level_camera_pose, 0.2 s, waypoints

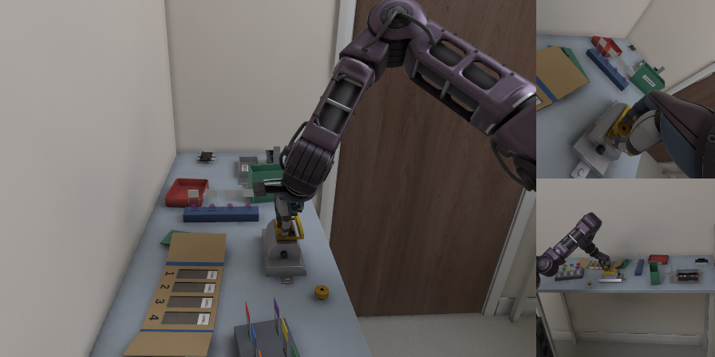R 38 387 633, 0 100 0, -19 0 98, 13, tips 13 21 104, 13 57 106, 5 37 62, -8 34 56, -18 33 50. Base. Camera 476, 1 41 91, 100 -3 0
R510597408500600500481500598013t500500500i500500500m500500500r500500500l500500500 B500500500

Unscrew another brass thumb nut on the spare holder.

R510597408500600500442500582009t501505499i501491497
